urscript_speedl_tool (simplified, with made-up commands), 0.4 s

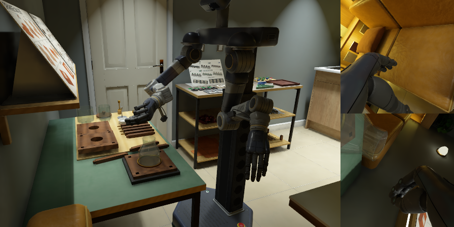R -168 336 915, -90 24 -35, 36 0 -93, 0, tips 15 45 124, 24 51 125, 6 52 125, -10 40 63, -21 39 57. L 290 460 762, 0 100 0, 32 0 95, 96, tips 15 12 123, 21 -106 124, 4 -106 125, -13 -107 122, -28 -104 102. Base. Camera 547, 0 32 95, 100 0 0

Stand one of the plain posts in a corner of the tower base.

right: speedl(in_tool([-0.007, -0.036, 0.020, -0.04, 0.46, -0.05]), a=5)
right: rq_move(185)
right: set_thumb([-0.002, -0.059, 0.008])
right: set_index([0.004, 0.047, 0.005])
right: set_middle([0.000, 0.045, 0.006])
right: set_ring([0.000, 0.000, 0.007])
right: set_little([0.000, -0.001, 0.004])
left: speedl(in_tool([0.000, 0.000, 0.000, 0.00, 0.00, 0.00]), a=5)
left: rq_move(0)
left: set_thumb([0.000, 0.000, 0.000])
left: set_index([0.000, 0.000, 0.000])
left: set_middle([0.000, 0.000, 0.000])
left: set_ring([0.000, 0.000, 0.000])
left: set_little([0.000, 0.000, 0.000])
set_base([0.000, 0.000, 0.000])
